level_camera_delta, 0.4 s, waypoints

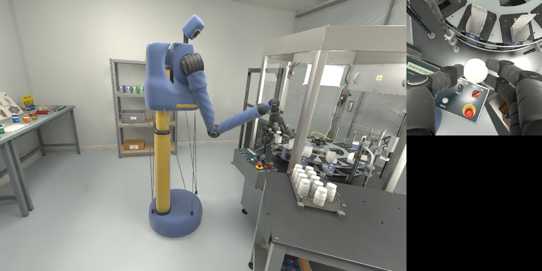R 626 411 1399, 41 88 26, 56 -1 -83, 33, tips 0 -28 177, 15 28 178, -15 28 178. Base. Camera 614, 2 32 95, 100 -6 0

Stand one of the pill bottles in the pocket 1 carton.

R560512535497458496485t500510497i500492498m500492498 B500500500
